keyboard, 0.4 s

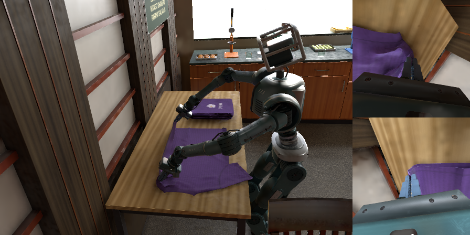R -71 937 1749, -64 76 11, 75 65 -11, 4. L -151 956 1147, -57 82 9, -82 -57 -1, 4. Base. Camera 1811, -3 46 89, 100 7 0

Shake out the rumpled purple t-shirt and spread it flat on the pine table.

R> d31 f14 s5 j2 L> d10 f9 s2 j2 x4
